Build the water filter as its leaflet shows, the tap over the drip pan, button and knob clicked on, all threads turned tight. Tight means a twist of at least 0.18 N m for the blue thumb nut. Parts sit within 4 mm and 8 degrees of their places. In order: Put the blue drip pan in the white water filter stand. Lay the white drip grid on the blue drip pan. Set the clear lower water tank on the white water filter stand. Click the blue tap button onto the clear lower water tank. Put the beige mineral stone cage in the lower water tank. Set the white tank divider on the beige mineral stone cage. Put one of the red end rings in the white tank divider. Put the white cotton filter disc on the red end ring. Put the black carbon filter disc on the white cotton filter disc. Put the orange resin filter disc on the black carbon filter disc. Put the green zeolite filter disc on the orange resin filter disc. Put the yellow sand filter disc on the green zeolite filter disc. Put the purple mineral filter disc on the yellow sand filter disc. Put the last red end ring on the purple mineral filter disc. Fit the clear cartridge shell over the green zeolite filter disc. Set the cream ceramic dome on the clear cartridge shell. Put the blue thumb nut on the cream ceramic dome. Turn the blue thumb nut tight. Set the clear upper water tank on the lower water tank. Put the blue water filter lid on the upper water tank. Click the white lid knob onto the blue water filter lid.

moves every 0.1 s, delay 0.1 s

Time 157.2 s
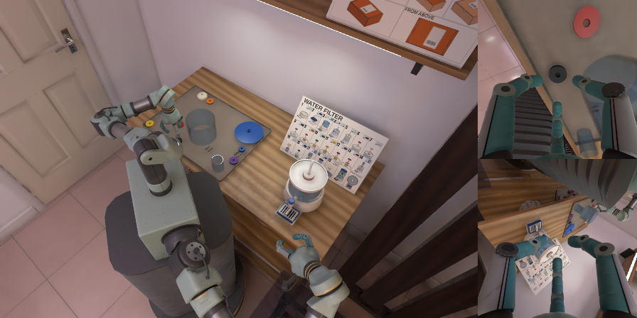C554 R539745338472564571477423560040t500472647i524514647m476514647e515730243 L414799506500600500549500587054t500535646i530483647m470482646e353746471

L500537498e500503499
L500532499e501503500
L500524499
L500517499
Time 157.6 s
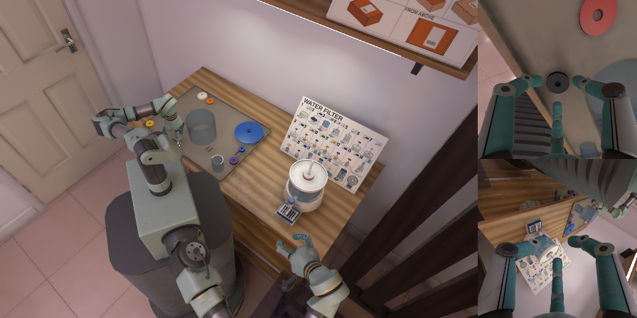C554 R539745338472564571477423560040t500472647i524514647m476514647e515730243 L414811505500600500549500587054t500535646i530483647m470482646e353747471

L499512499e500501500
L499507499
hold
hold
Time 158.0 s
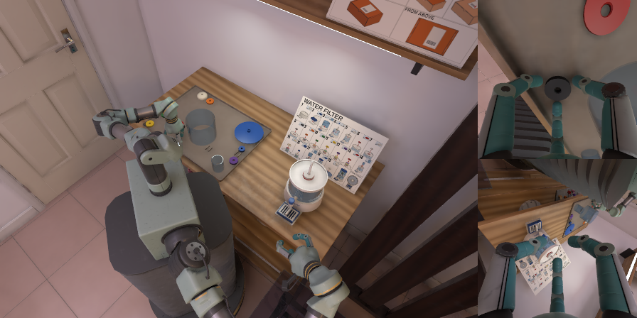C554 R539745338472564571477424560040t500472647i524514647m476514647e515730243 L414815505500600500549500587054t500535646i530483647m470482646e353747471

hold
Lt500496500i496502500m503502500
Lm504503500
Lt500496500i496502500
Lt500496500i496503500m504502500
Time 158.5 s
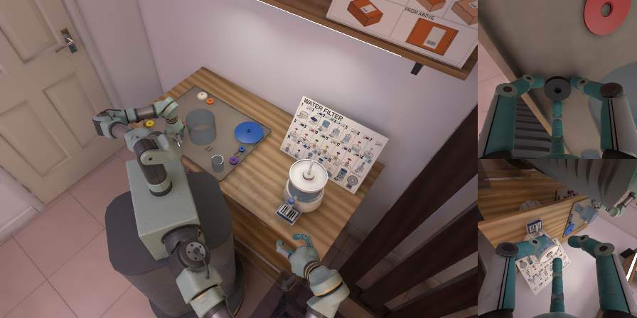C554 R539745338472564571477424560040t500472647i524514647m476514647e515730243 L414815505500600500549500587048t500532646i527484647m473484646e353747471

Lt500496500i496503500m504502500
Lt500496500i496502500m504502500
Lt500496500i496502500m504502500
Lt500499500i497502499m503502499
Lt500495498i492505497m508505497
Lt500490496i487508494m513508494
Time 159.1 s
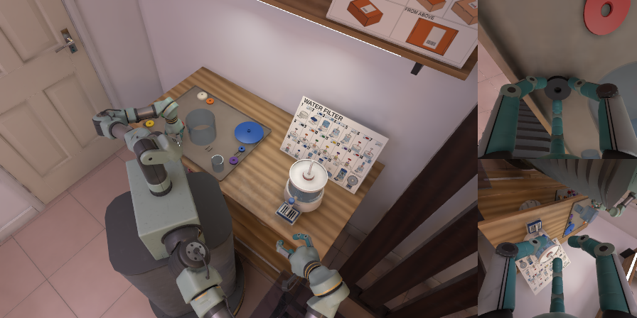C554 R539745338472564571477423560040t500472647i524514647m476514647e515730243 L414815505500600500549500587040t500528647i524486647m476486647e353747471

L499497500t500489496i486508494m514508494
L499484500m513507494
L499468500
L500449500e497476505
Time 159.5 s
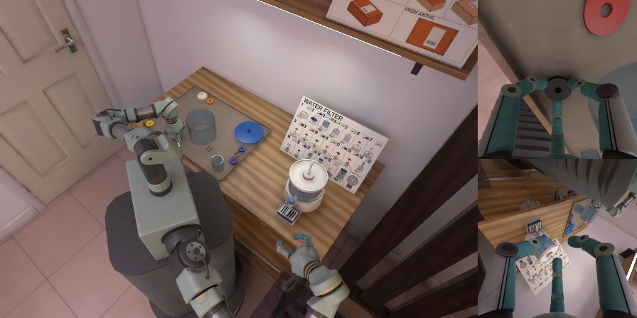C554 R539745338472564571477424560040t500472647i524514647m476514647e515730243 L414814505500600500549500587037t500528646i523487646m477487646e353747471

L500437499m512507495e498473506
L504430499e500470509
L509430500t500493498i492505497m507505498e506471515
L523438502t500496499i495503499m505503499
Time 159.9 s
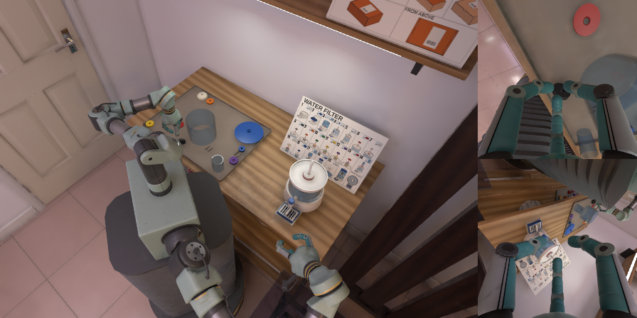C554 R539745338472564571477424560040t500472647i524514647m476514647e515730243 L414796505500600500549500587015t500519643i512493642m488492642e352738473

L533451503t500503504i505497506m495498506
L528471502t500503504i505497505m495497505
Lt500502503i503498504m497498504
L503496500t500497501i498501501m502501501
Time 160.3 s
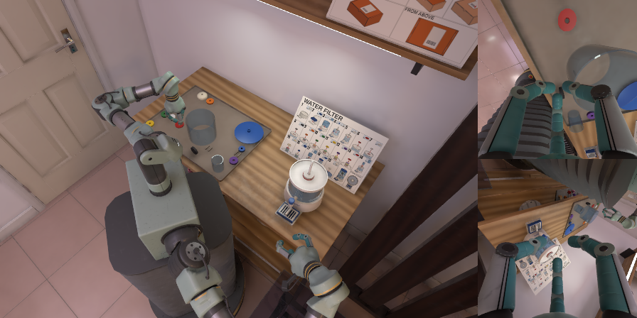C554 R539745338472564571477424560040t500472647i524514647m476514647e515730243 L423778506500600500550500587016t500519646i512493645m487492645e358730482

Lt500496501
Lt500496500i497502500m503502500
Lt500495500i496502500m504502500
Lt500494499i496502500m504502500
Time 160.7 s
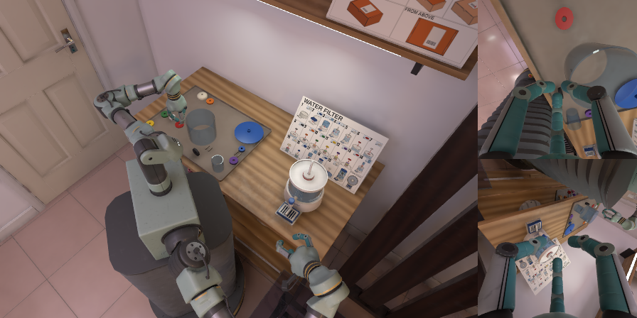C554 R539745338472564571477424560040t500472647i524514647m476514647e515730243 L424777506500600500549500587012t500515647i511494646m488493646e359730483

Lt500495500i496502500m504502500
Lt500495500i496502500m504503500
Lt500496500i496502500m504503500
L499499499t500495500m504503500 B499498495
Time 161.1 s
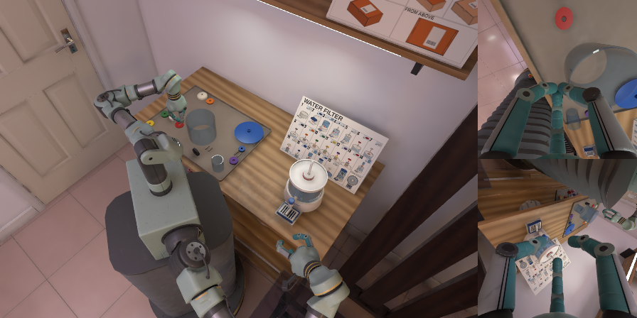C554 R539745338472564571477424560040t500472647i524514647m476514647e515730243 L424777506500600500549500587002t500509647i507496647m492495647e359730483

Lt500496498i495503497m505503497 B495492482
Lt500495497i494504496m506504496 B490483464
Lt500495497i493504496m507504496 B484475447
Lt500495498 B481471437
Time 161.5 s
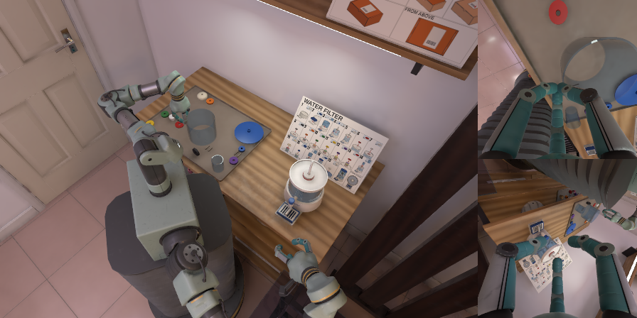C554 R537745331475565572480424562040t500472647i524514647m476514647e509730236 L430778504500600499553500585000t500508647i506496647m493496647e364730482

B481471436
B484474443
B488481457
B493490477
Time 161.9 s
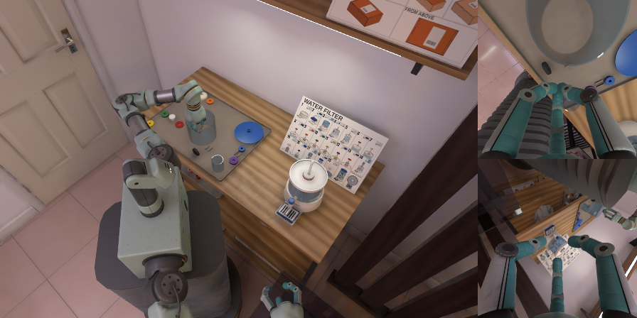C554 R526745298488564576490423563040t500472647i524514647m476514647e482729212 L450777487500600501567499574000t500507647i506496647m494496647e382730480

hold
hold
hold
hold
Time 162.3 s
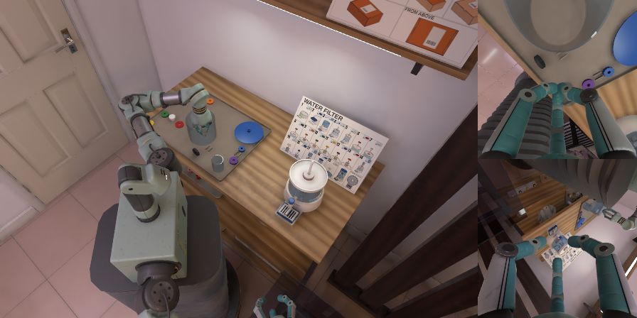C554 R523745293491564576493424564040t500472647i524514647m476514647e476730208 L455778485500600500570500571000t500507647i506496647m494496647e386730479

hold
hold
Li494504497m506504497
hold
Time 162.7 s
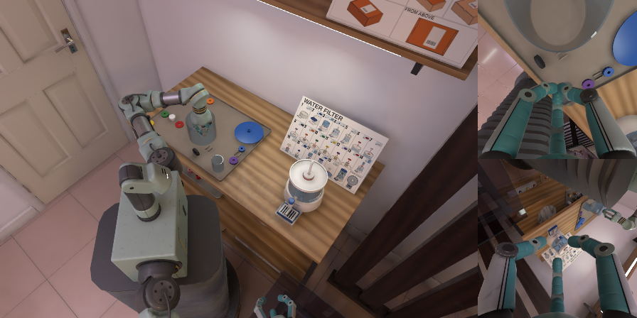C554 R523745293491564576493423564040t500472647i524514647m476514647e476730207 L455777485500600500570500572000t500507647i506496647m494496647e386730479

hold
hold
hold
L492510495504499503500t500496498m505503497
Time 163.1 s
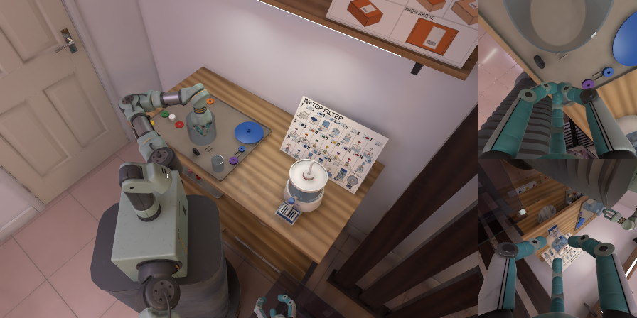C554 R523745293491564576493424564040t500472647i524514647m476514647e476730207 L455777485500600500570500572000t500508647i506497647m493496648e386730479

L484523491507498507500t500499498i497501497m502502497
L476539486511497512500t500508499i506496499m493497499
L472547485513496514500t500516499i515491499m486492499e502498501
L474549488512497512500t500517500i516491500m485491500e504501502
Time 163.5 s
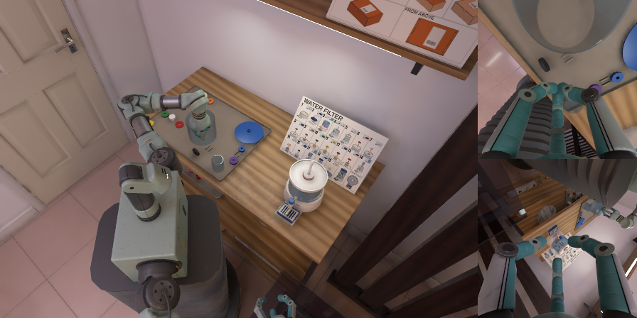C554 R523745293491564576493424564040t500472647i524514647m476514647e476730207 L451784483493600506569500573001t500509646i507496646m492496647e385730478

L479546493509498509500e504501503
L485539499t500504500i506497500m495496500e504499502
L489533502i502499500
L492526503
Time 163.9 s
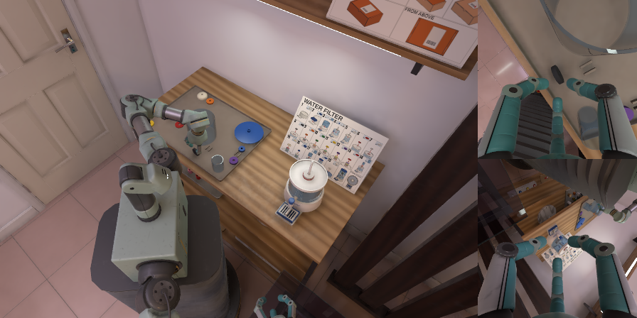C554 R523745293491564576493423564040t500472647i524514647m476514647e476730207 L443799481481597517566500575034t500526646i522488646m478488646e386730479

L495519503e502499501
L496514503e502498501
L497512502e502496502
L497508501
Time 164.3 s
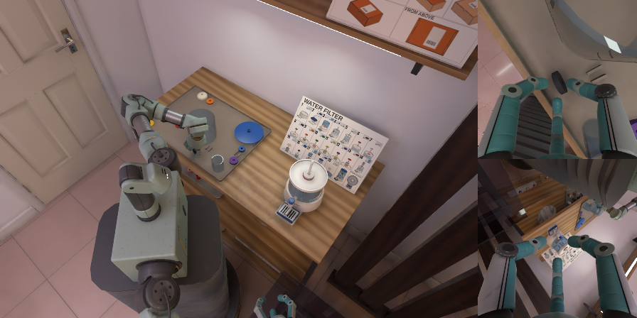C554 R523745293491564576493424564040t500472647i524514647m476514647e476730207 L441807482481597517566500575035t500525646i522487646m478487646e386729479

L499504501
hold
hold
hold
